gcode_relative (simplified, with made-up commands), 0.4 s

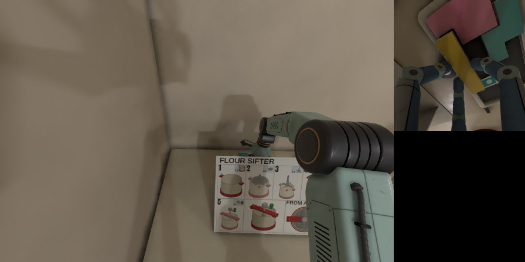R 548 -103 44, 0 1 -100, 50 -87 -1, 29, tips 0 -21 146, 25 14 147, -16 8 145. Base. Camera 63 210 628, 80 0 -60, 0 -100 0

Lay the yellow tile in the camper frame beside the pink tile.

G91 G1 X0.8 Y0.1 Z-7.7 A0.0 B0.1 C0.3 S14.7
M100 (middle) -2.4 -0.9 1.0
